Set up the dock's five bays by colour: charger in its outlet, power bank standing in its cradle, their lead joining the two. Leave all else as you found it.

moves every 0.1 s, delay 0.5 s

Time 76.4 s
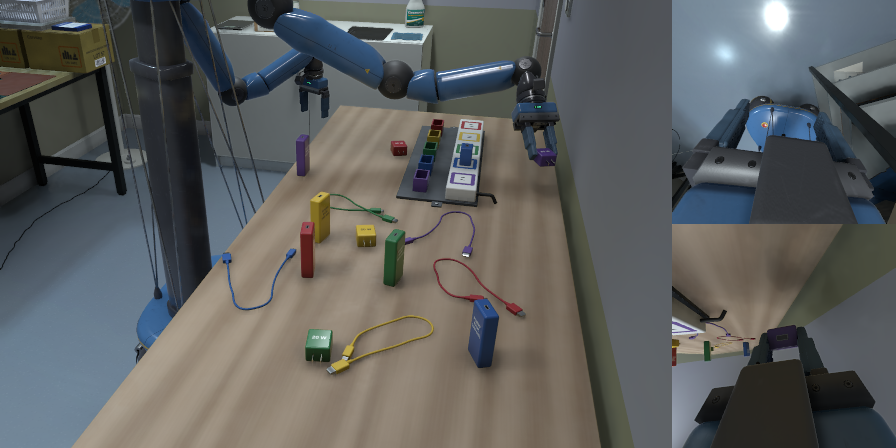C529 R622636582507564424600500510037e539608640 L481678785500600500573500431094e416647747

R500480500e501479500 L499480500e500480500
R500480500e500479500 L500480500e500480500
R500479500e500479500 L500480500e500480500
R499479500e500479500 L500479500e500480500
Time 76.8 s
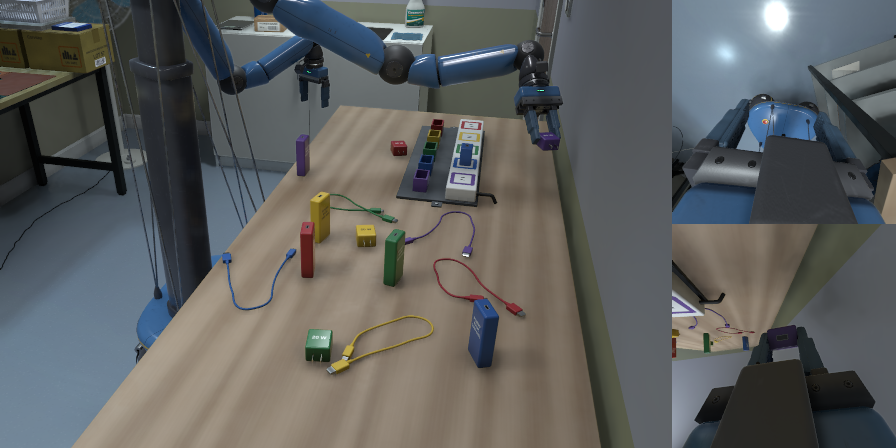C529 R622625582508564424600500510037e539596640 L482667784500600500573500431094e416635747

R499479500e500479500 L499479500e500480500
R499479500e500479500 L500479500e500479500
R500478500e500478500 L500479500e500479500
R500479500e501478500 L500479500e500479500
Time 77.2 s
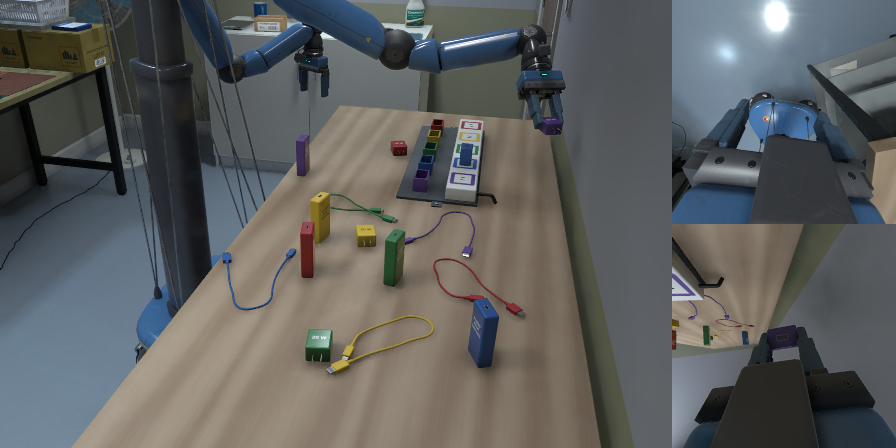C529 R622617582507564424600500510037e539586640 L481658784500600500573500431094e416626747

R500479500e500479500 L499479500e500480500
R500479500e500480500 L499480500e500480500
R499480500e500480500 L500481500e500480500
R499483500e500480500 L500483500e499480499
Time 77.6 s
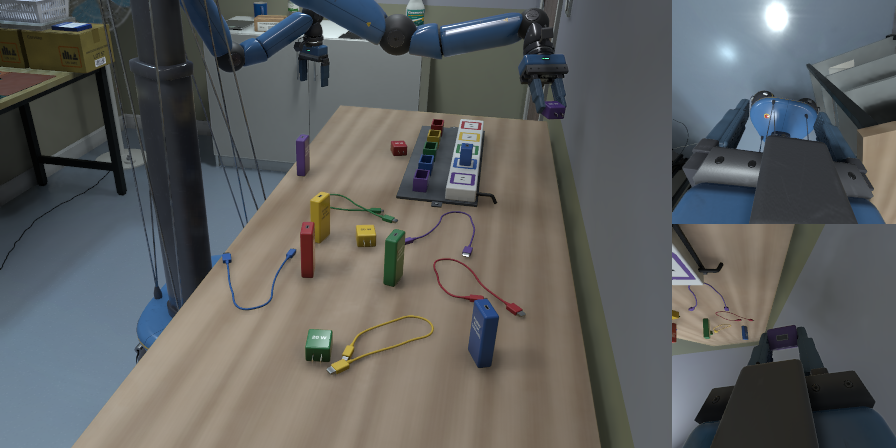C529 R622608582507564424600500510037e539580640 L481650784500600500573500431094e416619747

R500488500e500482500 L500487500e499483499
R500493500e500489500 L500492500e499490499
R500496500
hold
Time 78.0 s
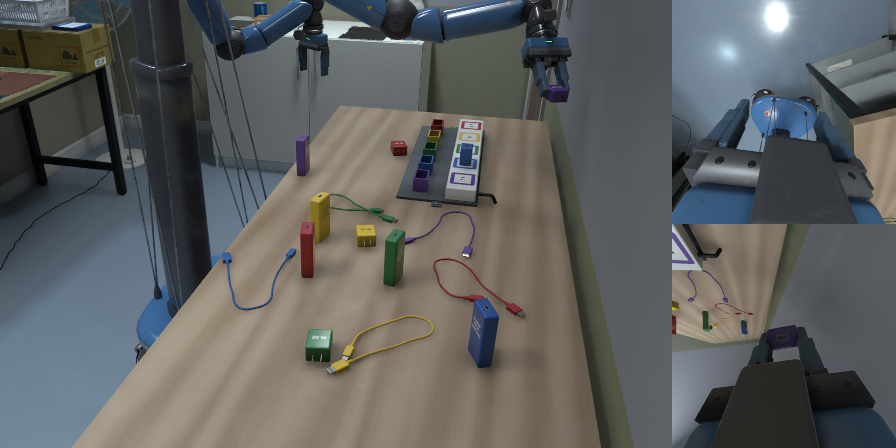C529 R622599582508564424600500510037e539570640 L481641784500600500573500431094e416609747

L500499500
hold
hold
R498500505501501499500
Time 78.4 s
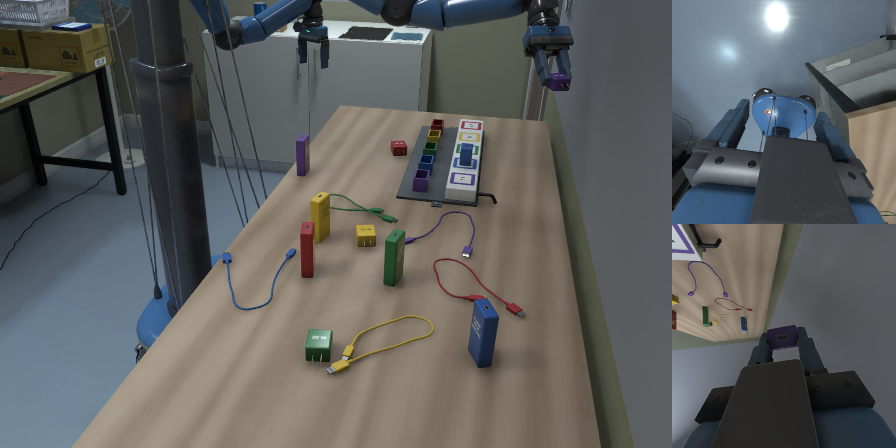C529 R622594582508564424600500510037e539563640 L481635784500600500573500431094e415602747

R496502513503502497500
R493505524505503495500
R490508535507504493500
R487510543508505492500
